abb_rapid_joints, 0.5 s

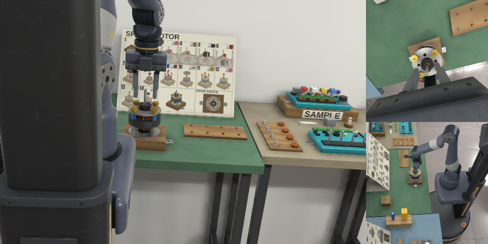R joints 24 18 117 0 45 -22, 333 -122 150, 0 0 -100, -4 -100 0, 43. Torso joints 521. Base. Camera -681 -148 491, 92 -8 -38, -6 -100 7
MoveAbsJ [24.3,17.6,117.3,0.3,45.0,-22.4], vmax, fine, tool0;
g_MoveTo 42.6;
Set_torso [521.3];
Set_base [0.0,0.0,0.0];

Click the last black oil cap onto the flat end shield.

MoveAbsJ [26.4,2.9,114.5,0.2,62.7,-24.4], vmax, fine, tool0;
